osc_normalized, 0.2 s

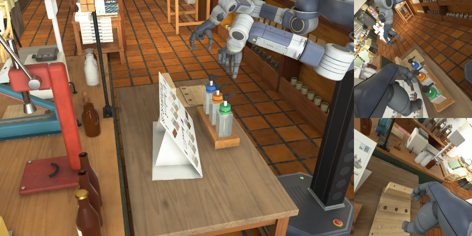R 546 -321 296, 0 0 -100, 93 -36 0, 59, tips 15 10 125, 24 84 125, 6 84 125, -10 40 66, -21 39 59. L 542 87 335, 0 0 -100, 8 100 0, 40, tips 15 -19 124, 24 -74 125, 6 -74 125, -10 -41 63, -22 -40 57. Base. Camera 995 1209 861, -17 -84 -52, -98 21 -2

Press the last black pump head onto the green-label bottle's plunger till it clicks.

[0.000, 0.000, 0.000, 0.000, 0.000, 0.000, -0.24, 0.000, 0.000, 0.000, 0.000, 0.000, 0.000, 0.000, 0.000, 0.000, 0.000, 0.000, 0.000, 0.000, 0.000, 0.000, -0.021, 0.126, 0.122, 0.000, -0.005, 0.178, 0.17, 0.000, 0.000, 0.000, 0.000, 0.000, 0.000, 0.000, 0.000, 0.000, 0.000, 0.000, 0.009, 0.000, 0.000, 0.000, 0.000, 0.000, 0.000]
